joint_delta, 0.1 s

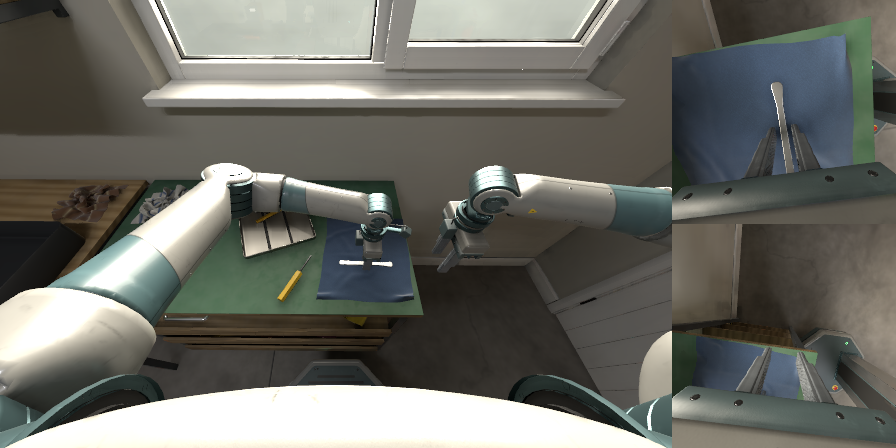R joints 76 61 -89 134 -103 87 -16, 432 -288 142, 0 0 -100, -100 1 0, 46. L joints 73 3 -102 93 72 -78 1, 491 -103 16, 0 0 -100, -100 5 0, 28. Torso joints 772. Base. Head 0 52. Camera 131 -3 689, 61 0 -79, 0 -100 0

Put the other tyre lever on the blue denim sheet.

L513505510517511488506500 B500500500 E501500
